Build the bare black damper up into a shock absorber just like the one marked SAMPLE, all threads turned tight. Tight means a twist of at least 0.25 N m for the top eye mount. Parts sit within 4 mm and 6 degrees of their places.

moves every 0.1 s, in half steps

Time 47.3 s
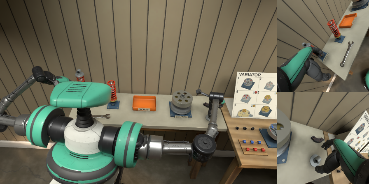C541 R617726469501600500558500582073t515503624i524591626m506590625r490540567l479539560e569685371 L395695471500600500443500418070t515495625i524411625m506410625r490460566l478461559e317693419

Rt500486499i498512499m498514500r496534553l498515542
Rt501489498i498508498m498513499r498564548l494550545
Ri499505498r499561524l491562526
Ri499503499r500531505l494548503
Rt500499500r500513498l500520495
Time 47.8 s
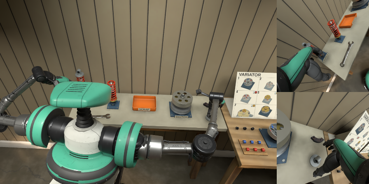C541 R617726469501600500558500582096t515488623i521605624m504606625r488602623l471595607e569685371 L395695471500600500443500418070t515495625i524411625m506410625r490460566l478461559e317693419

Rm500501500l501508496
Rt500502501i500498501m500499500r500504498l501503499
R501510496t500512501i500489501m500493500r500495499l500496502
R505524489499500502500t500511501i500484501m500488500r500489500
R505536489t500513500m500487500r500488500l500492504
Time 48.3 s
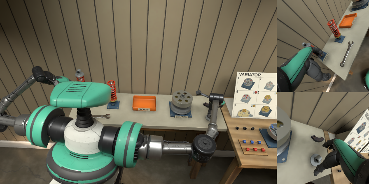C541 R617728468500600500557500582087t515495624i521595626m504599625r488600622l472597606e569685370 L395695471500600500443500418070t515495625i524411625m506410625r490460566l478461559e317693419

R503542495t500508500i500497500m500495500r500490500l500497502
R501544498i500498500m500495500r500495500l500496502
R501544498t500516500i500481500m500482501r499484500l500488503
R501538498t500510498i500486500m500486500r500487500l500489501
R498530499t500504499i500497500m500495500r500495500l500496500
